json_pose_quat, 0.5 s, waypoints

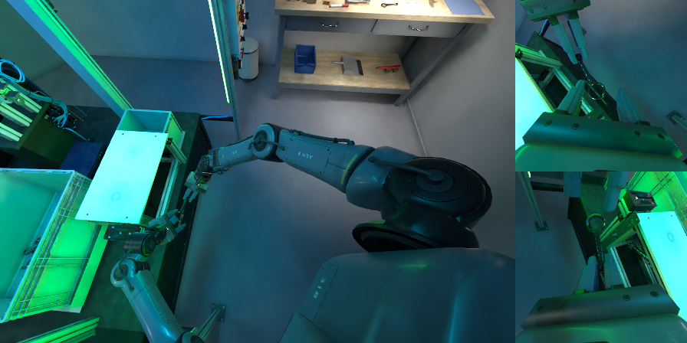R 601 -83 47, 20 72 -67, 82 25 51, 16. L 557 14 79, 18 -52 -83, -82 38 -42, 59. Base. Camera 194 -50 895, 24 -34 -91, -82 -57 0
{"right": {"position": [0.601, -0.083, 0.047], "rotation": [0.108, -0.472, -0.782, -0.393], "gripper": 0.016}, "left": {"position": [0.557, 0.014, 0.079], "rotation": [0.053, 0.477, -0.830, 0.283], "gripper": 0.059}, "base": [0.000, 0.000, 0.000]}

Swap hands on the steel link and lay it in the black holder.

{"right": {"position": [0.599, -0.084, 0.049], "rotation": [0.114, -0.456, -0.791, -0.391], "gripper": 0.000}, "left": {"position": [0.570, 0.003, 0.050], "rotation": [0.059, 0.473, -0.832, 0.283]}}
